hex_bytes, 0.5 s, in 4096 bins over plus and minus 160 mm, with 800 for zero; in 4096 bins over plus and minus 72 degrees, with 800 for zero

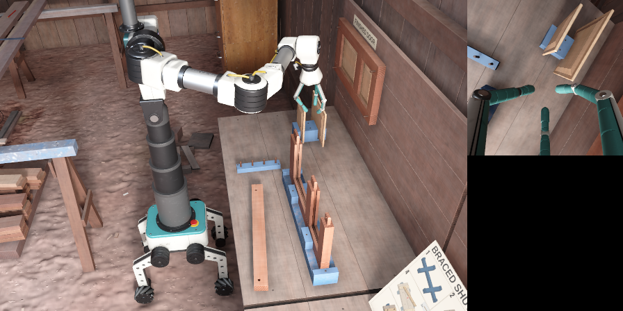R 269 953 1499, 13 98 16, 98 -15 10, 42, tips 0 -28 199, 24 14 199, -24 14 199. Base. Camera 1972, -3 62 79, 100 5 0

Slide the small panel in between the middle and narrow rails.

C887C69F38A5A35847C15800800800800800800800800800800800800
